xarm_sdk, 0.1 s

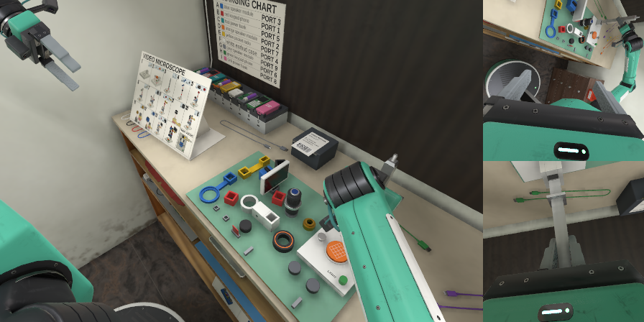R 609 -522 194, 73 -24 -64, 31 95 0, 20. L 405 144 406, 13 -64 -76, -17 -77 62, 110. Camera 132 -470 651, 62 40 -68, 52 -85 -3
right.set_servo_cartesian([608.6, -522.5, 194.2, 179.6, 50.1, 161.5])
right.set_gripper_position(153)
left.set_servo_cartesian([405.1, 144.4, 406.2, 140.7, -12.1, -3.0])
left.set_gripper_position(850)

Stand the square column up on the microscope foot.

right.set_servo_cartesian([607.9, -524.0, 191.3, 180.7, 50.0, 162.3])
right.set_gripper_position(0)
left.set_servo_cartesian([405.1, 144.3, 406.3, 140.7, -12.1, -3.0])
